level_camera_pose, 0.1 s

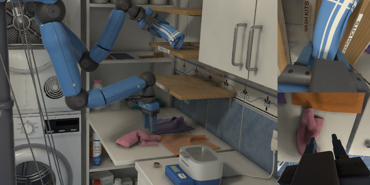R 72 580 1624, 10 99 4, 58 -2 -82, 44. L 117 155 1792, 82 50 28, -47 87 -16, 57. Base. Camera 677, 1 25 97, 100 -3 0
R518645656510599504558498418044 L529539698582550528453587484057 B500500500

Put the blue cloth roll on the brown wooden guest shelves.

L532539699582551527452586484055
